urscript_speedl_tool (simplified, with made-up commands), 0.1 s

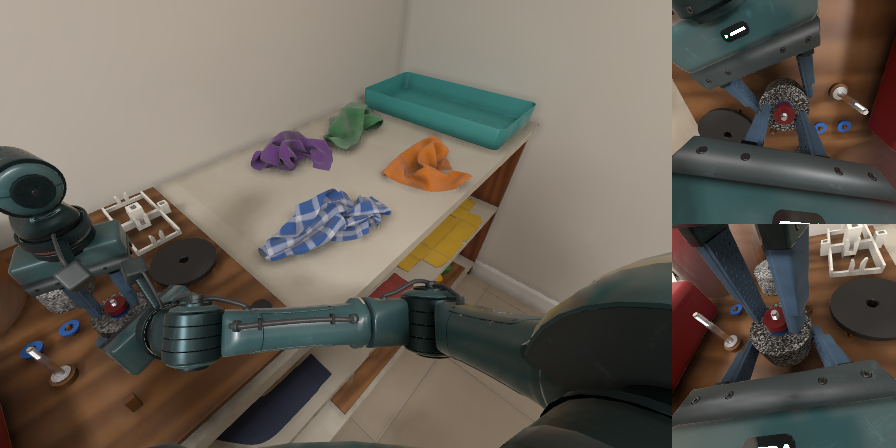R -314 435 268, -76 52 40, 47 0 88, 73. L -326 392 275, 0 100 0, -88 0 -48, 36. Base. Camera 1329, 0 66 75, 100 0 0

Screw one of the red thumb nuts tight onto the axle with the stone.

right: speedl(in_tool([0.000, 0.000, 0.000, 0.00, 0.00, 0.00]), a=5)
right: rq_move(109)
left: speedl(in_tool([0.000, 0.000, 0.000, 0.00, -0.02, -2.25]), a=5)
left: rq_move(171)
set_base([0.000, 0.000, 0.00])
